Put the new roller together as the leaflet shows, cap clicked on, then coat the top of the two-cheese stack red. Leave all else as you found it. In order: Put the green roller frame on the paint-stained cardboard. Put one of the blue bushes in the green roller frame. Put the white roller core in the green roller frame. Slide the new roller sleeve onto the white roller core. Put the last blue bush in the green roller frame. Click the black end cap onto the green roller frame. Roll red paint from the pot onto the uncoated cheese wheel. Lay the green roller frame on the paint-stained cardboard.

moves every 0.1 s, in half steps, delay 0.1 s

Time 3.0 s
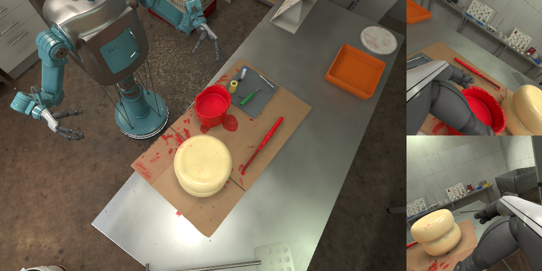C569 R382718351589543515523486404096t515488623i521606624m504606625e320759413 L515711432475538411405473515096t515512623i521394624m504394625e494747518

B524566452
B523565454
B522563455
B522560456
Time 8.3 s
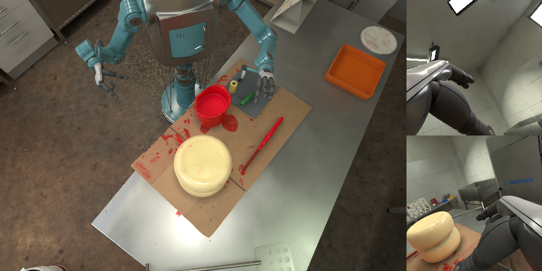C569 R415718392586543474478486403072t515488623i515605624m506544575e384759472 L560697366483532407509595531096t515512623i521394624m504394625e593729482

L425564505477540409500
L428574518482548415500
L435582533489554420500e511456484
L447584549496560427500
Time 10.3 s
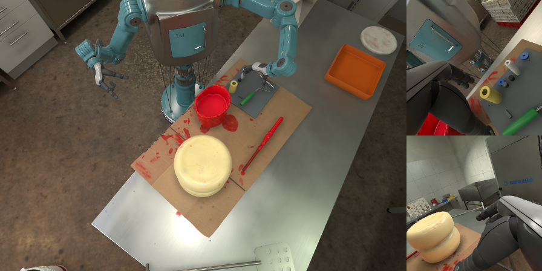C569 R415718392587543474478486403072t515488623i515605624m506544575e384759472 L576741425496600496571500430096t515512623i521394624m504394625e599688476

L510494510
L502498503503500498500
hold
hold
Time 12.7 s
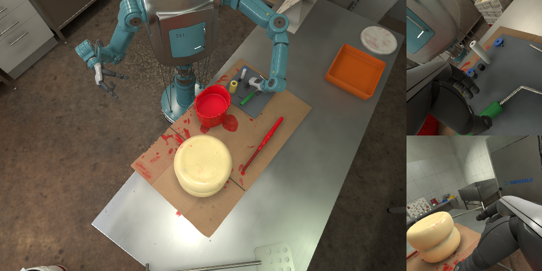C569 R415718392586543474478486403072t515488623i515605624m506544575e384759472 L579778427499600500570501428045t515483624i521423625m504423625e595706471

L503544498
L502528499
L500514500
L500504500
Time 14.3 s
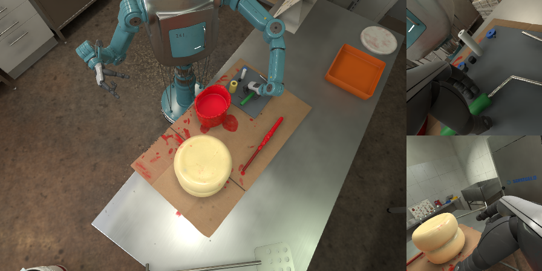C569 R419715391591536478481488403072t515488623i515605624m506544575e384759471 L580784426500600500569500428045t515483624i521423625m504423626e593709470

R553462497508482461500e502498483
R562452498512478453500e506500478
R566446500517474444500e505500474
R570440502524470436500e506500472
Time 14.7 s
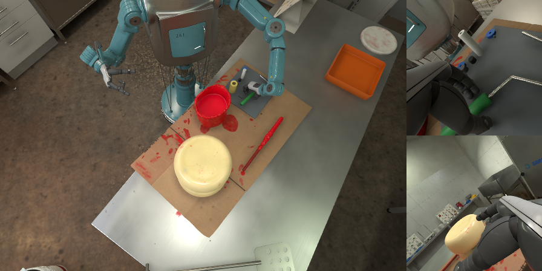C569 R432705392600505495495501400072t515488623i515605624m506544575e385759466 L580784426500600500569500428045t515483624i521423625m504423626e593708469

R568434503530464431500e508498468
R566430504540458428500e509496465
R560430502551452425500e509494463
R555434495562448424500e510494461
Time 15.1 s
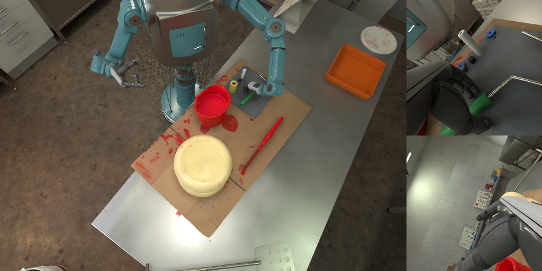C569 R445688393587453517531523408072t515488623i515605624m506544575e386758459 L580784426500600500569500428045t515483624i521423625m504423626e593708469

R551442483574444422500e510494461
R549456472585440426500e509492460
R550474456594436429500e509488460
R555496444604434434500e509486460
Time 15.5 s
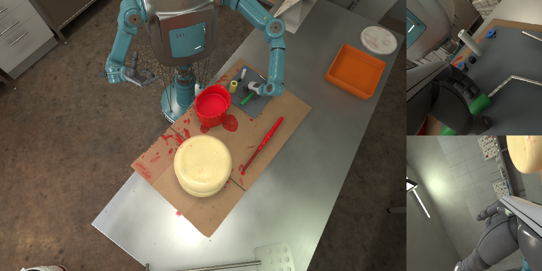C569 R454677387542409502580536453072t515488623i515605624m506544575e389756450 L580784426500600500569500428045t515483624i521423625m504423626e593708470

R566522436613434440500e506484459
R577552430621436447500e505482461
R585576426631438446500e508480461
R577580433634446441500
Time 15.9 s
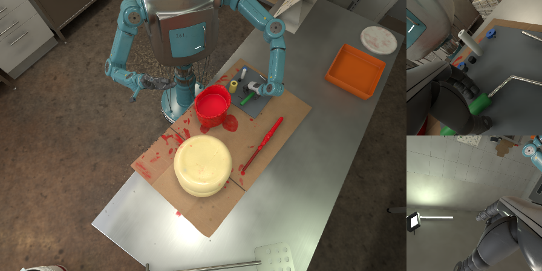C569 R469686370517424437598507519072t515488623i515605624m506544575e391753442 L580784426500600500569500428045t515483624i521423625m504423626e593708469

R559560446628460436500
R545532463618470436500 L500500500
R546518482608472444500e542492460
R563520499602470456500e543484454
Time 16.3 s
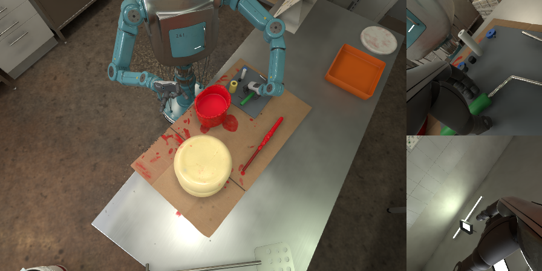C569 R480698360519491402580444520072t515488623i515605624m506544575e399752434 L580784426500600500569500428045t515483624i521423625m504423626e593708469

R582528520599466471500
R588536538594466487500e532454440
R581542556588468500500e523446439
R567546567584474510500e520442441
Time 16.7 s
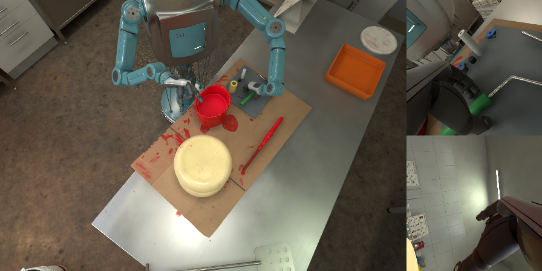C569 R498707367541550424570429492072t515488623i515605624m506544575e407744423 L580784426500600500569500428045t515483624i521423625m504423626e593708469

R548548574578480518500e518440448
R530546578568484526500e516440455
R512542577560488532500e513442462
R498538572554492534500e513446467
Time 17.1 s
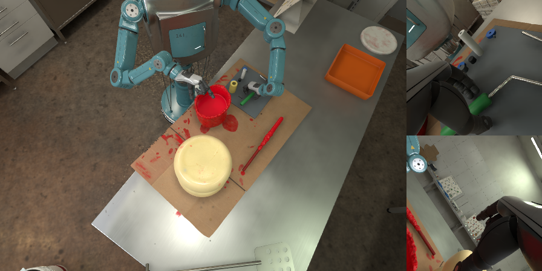C569 R505719385536586463582452469072t515488623i515605624m506544575e410732413 L580784426500600500569500428045t515483624i521423625m504423626e593708469

R486532564546496533500e512450473
R477526556537498535500e510456477
R474520548530500532500e508460481
R474514541524502527500e506466485
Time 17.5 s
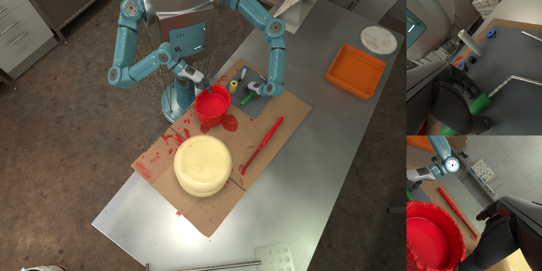C569 R500725398514598490590483460072t515488623i515605624m506544575e412723408 L580784426500600500569500428045t515483624i521423625m504423626e593708469

R476510531517502522500e506472488
R482506522512502519500e505480491
R487504513507502512500e504486495
R492502506505500506500
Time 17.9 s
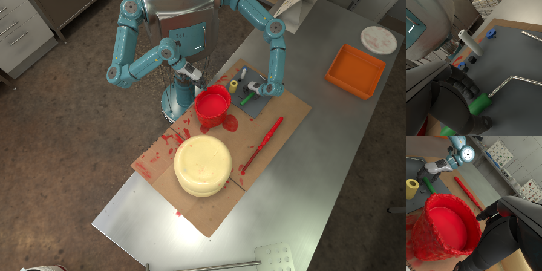C569 R496727404501600499591499458072t515488623i515605624m506544575e413718407 L580784426500600500569500428045t515483624i521423625m504423626e593708469

R497502502
hold
hold
Rt500505501i500491501 Lt500495500i500505500m500505500
Rt500510501i500485501
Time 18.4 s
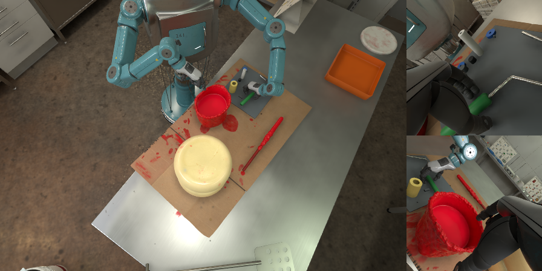C569 R495727404500600500591500458071t515488623i515605624m506544575e413718406 L580784426500600500569500428045t515483624i521423625m504423626e593708469

Rt500512501i500485497 Lt500495500m500506500
Rt500511499i500487489 Lt500496500i500504500m500506500
Rt500511493i501488483 Lt500497500i500504500m500506500
Rt500512486i501490487 Lt500497500i500504500m500506500
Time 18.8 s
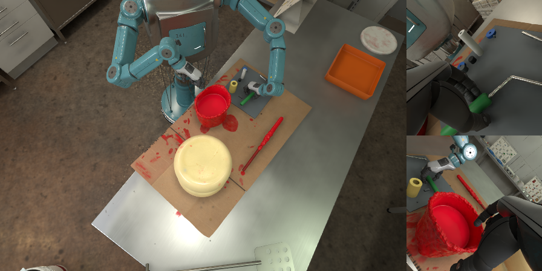C569 R495727404500600500591500458046t515503624i515583618m506544575e413718407 L580784426500600500569500428032t515477624i521430625m504431626e593708469

Rt500511484i500497493 Lt500496500i500504500m500506500
Rt501510489i500497499 Li500504500m500506500
Rt500505495i500497500 Lt500496500i500504500m500506499
Rt500503498 Lt500496500i500504500m500500499
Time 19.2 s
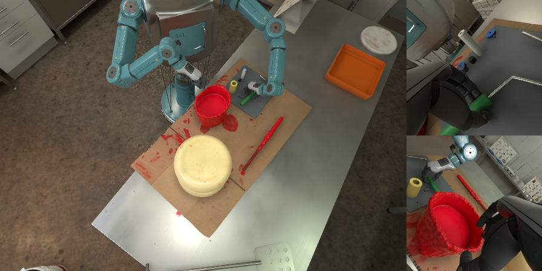C569 R495727404500600500591500458028t516517608i516576608m506544575e413718407 L580784426500600500569500428022t516473624i521435625m504438626e593708469

Lt500501500i500504500
Rt500504499i500497499m500500498 Li500505500
Rt500501500i500499500m500499500 Lt500499500i500501500
Rt500502500i500497499m500500499 Lt500490498i500504498m500503499
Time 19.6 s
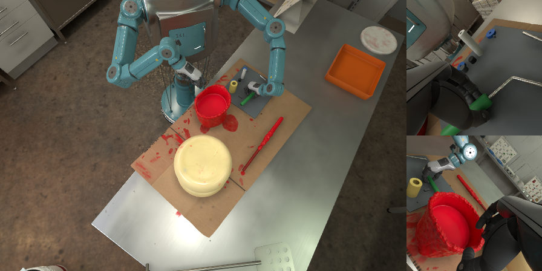C569 R495727404500600500591500458023t516520606i517572607m506544574e413718407 L580784426500600500569500428021t515474624i521439626m504438625e593708470

Rt501500500i500501500m500500501 Lt501481495i500509496m500505498
Lt502477493i499514495m500507498
Rt500499500 L500490500m500507497
L500468500i499514495m500508497
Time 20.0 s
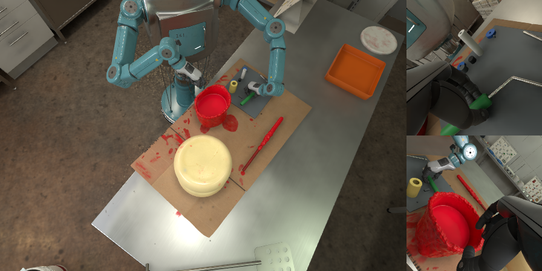C569 R495727404500600500591500458022t517521606i517573607m506544574e413718407 L580784426500600500569500428017t515470624i521439625m504438625e593708470

L500438500
L500406500
L498386497
L498376494500498500500
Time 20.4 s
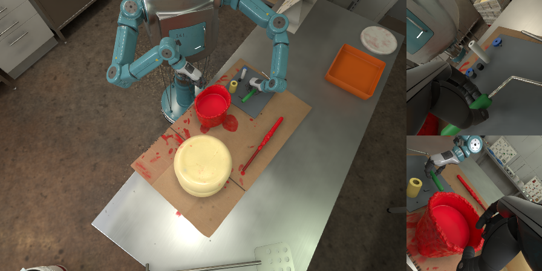C569 R495727404500600500591500458023t516520606i517573607m506544575e413718407 L580769426500600499569500428016t515470624i521439625m504439625e597699473

L494374489500492500500
L491372482500486500500
L486374475501478502500
L481380466501470502500
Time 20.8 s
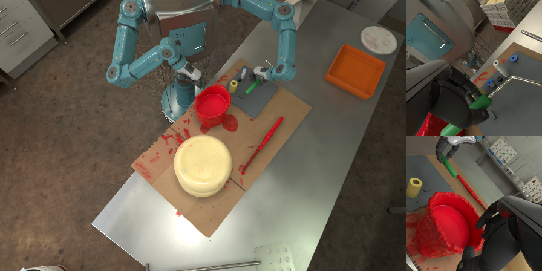C569 R495727404500600500591500458023t516520606i517573607m506544575e413718407 L578742423500600499574499433016t515471624i521439625m504439625e597688473

L477386457501460502500
L473392450501450502500e471450482
L474404447501444504500
L474422444499442511500
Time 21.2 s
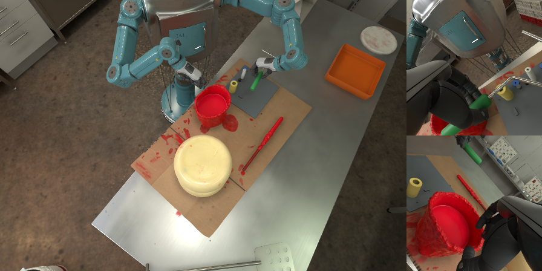C569 R495727404500600500591500458023t516520606i517573607m506544575e413718406 L573719414499600500591501460016t515471624i521439625m504439625e591678469

L475444446496444521500
L478464449494448528500
L479482453489450531500
L480494455483450534500
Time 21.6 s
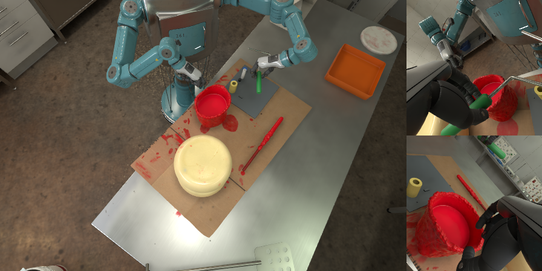C569 R495727404500600500591500458023t516520606i517573607m506544575e413718406 L567708403484599494599515498016t515471624i521439625m504439625e592678470

L480500458479452534500
L480504458477452533500
L477504457473454531500
L476504456469454529500
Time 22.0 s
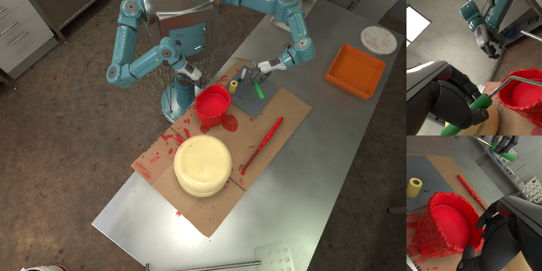C569 R495727404500600500591500458023t516520606i517573607m506544575e413718407 L562707393468591473588539527016t515471624i521439625m504439625e601684480

L473506455466454524500
L473508455463454521500
L470508455462454517500
L469508453460454514500
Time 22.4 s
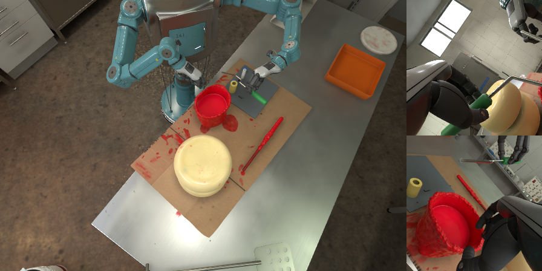C569 R495727404500600500591500458023t516520606i517573607m506544575e413718406 L557707382467575442567561541016t516471624i521440625m504439625e606692487

L466506453457456510500
L463508450454460506500
L463508453451468503500
L468508462452480500500t501478492i499513495
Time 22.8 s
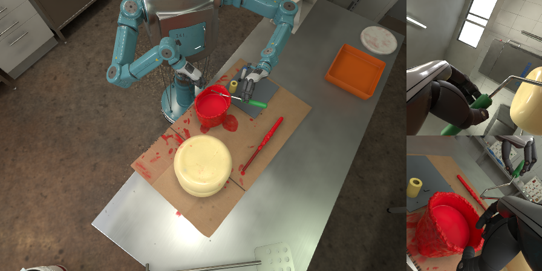C569 R495727404500600500591500458023t516520606i517573607m506544575e413718406 L550708370484551415550578537016t516471624i521440625m504439625e603705482

L472502474458494498500
L486500485469502496500
L506508495483500498500
hold
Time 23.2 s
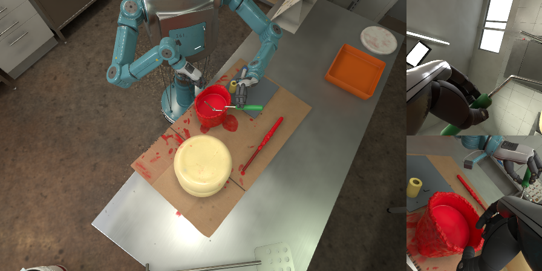C569 R495727404500600500591500458023t516520606i517573607m506544575e413718406 L546707365488528405550585518016t515470624i520439625m504439625e590732479

hold
L498500501
hold
L500500500
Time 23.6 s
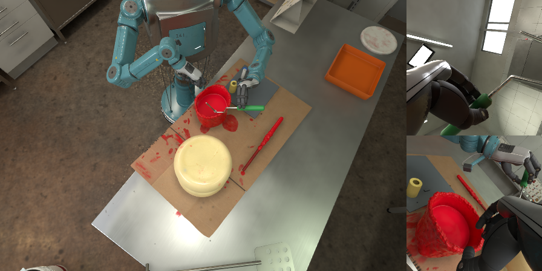C569 R495727404500600500591500458023t516520606i517573607m506544575e413718406 L547708365489526404549585518016t515470624i520439625m504439625e589734480

hold
hold
B497505507
B493515521
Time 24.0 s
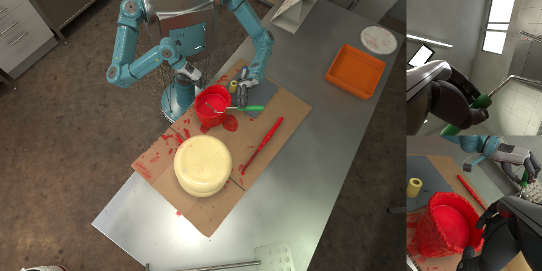C569 R496727404500600500591500459023t516520606i517573607m506544575e414718407 L548708365490526404549585518016t515470624i520439625m504439625e589734481

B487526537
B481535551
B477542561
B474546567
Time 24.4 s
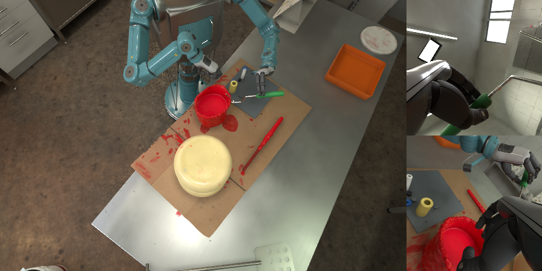C569 R522727421500600500596500472023t516520606i517573607m506544575e440718411 L579708390504526404546585525016t515470624i520439625m504439625e603734510

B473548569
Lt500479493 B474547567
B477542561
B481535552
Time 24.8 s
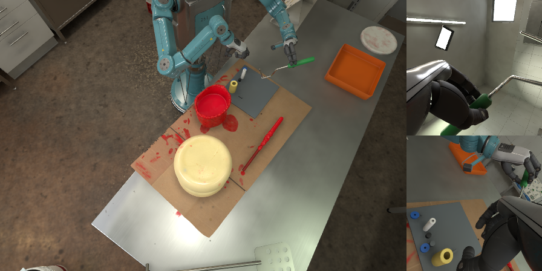C569 R554727451500600500600500492023t516520606i517573607m506544575e475718424 L616708432523526406540585534016t515470624i520439625m504439625e615734554

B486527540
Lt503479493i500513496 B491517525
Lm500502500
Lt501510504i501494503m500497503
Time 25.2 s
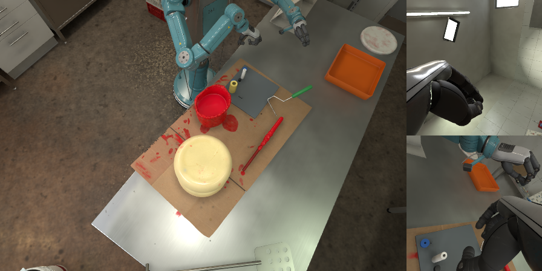C569 R565727465500600500600500501023t516520606i517573607m506544575e489718431 L628708451531526408537585537000t515456620i520447623m504446622e617734572

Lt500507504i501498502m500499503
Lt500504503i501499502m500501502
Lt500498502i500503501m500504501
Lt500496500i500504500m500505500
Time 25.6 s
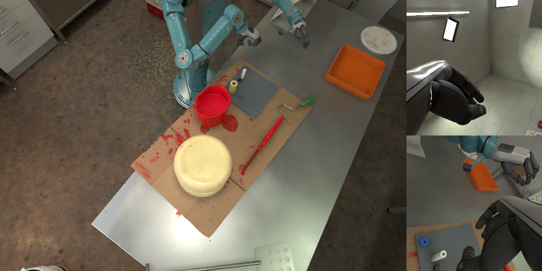C569 R564727463500600500600500500023t516520606i517573607m506544575e488718431 L628708450530526408537585537001t515462624i521445626m504446625e617734571

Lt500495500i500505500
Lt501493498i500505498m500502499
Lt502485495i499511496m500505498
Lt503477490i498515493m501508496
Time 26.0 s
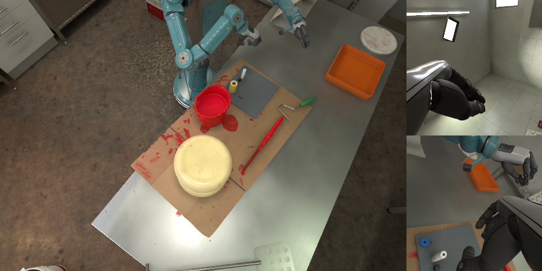C569 R564727463500600500600500501023t516520606i517573607m506544575e488718431 L628708450531526408537585537000t515457624i522449625m504450625e617734572

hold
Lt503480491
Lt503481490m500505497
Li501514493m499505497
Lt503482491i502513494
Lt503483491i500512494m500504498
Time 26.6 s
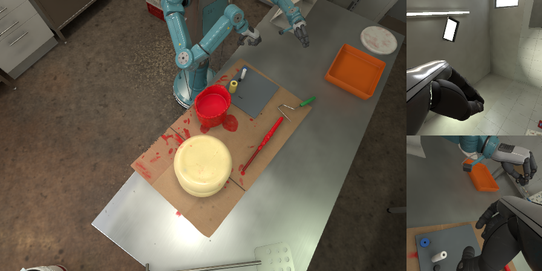C569 R564727463500600500600500501023t516520606i517573607m506544575e488718431 L628708450531526408537585537000t514455623i522450625m504452624e617734572

Li497510495
Lt501495497i497503499m500501500 B501500496
Lt500503500i499498501m500499501 B503500484
Lt500506501i499497501m500498501 B507499468
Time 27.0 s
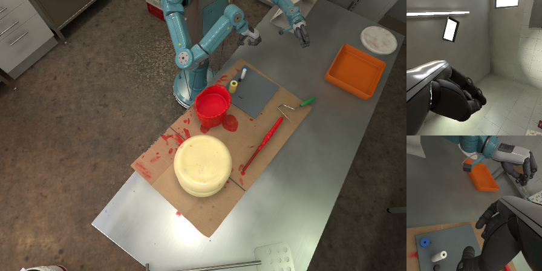C569 R564727463500600500600500500023t516520606i517573607m506544575e486718431 L627708449530526408538585536000t514453621i523450625m503451624e617734569

Lt500505501i500498501 B510499453
B512499442
B514498435
Lt500497499i499504498m500501499 B515498431
